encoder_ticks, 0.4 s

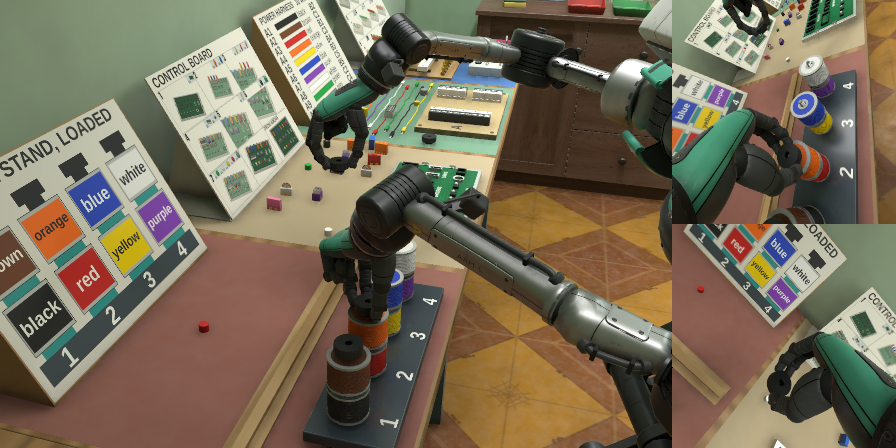R joints 109 52 -79 98 -111 79 -133, 621 -205 975, -1 0 -100, 100 -1 -1, 26, tips 15 24 124, 24 65 125, 7 66 125, -10 43 56, -22 42 51. L joints 105 52 -82 96 107 -64 -27, 565 131 924, 1 0 -100, -38 93 -1, 24, tips 21 -27 124, 24 -69 126, 5 -64 124, -10 -43 56, -22 -41 51. Torso joints 157. Base. Camera 555 883 1436, 6 -88 -47, -100 -6 0
3286,2638,1151,3165,783,2948,533,26,15,24,124,24,65,125,7,66,125,-10,43,56,-22,42,51,3239,2645,1111,3137,3264,1320,1739,24,21,-27,124,24,-69,126,5,-64,124,-10,-43,56,-22,-41,51,157,0,0,2048

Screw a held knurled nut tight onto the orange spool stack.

3285,2629,1150,3178,780,2953,546,12,16,37,121,23,60,124,7,60,123,-10,43,56,-21,41,51,3256,2666,1094,3194,3184,1355,1901,30,21,-25,124,25,-73,126,4,-69,125,-10,-42,56,-21,-41,51,157,0,0,2048
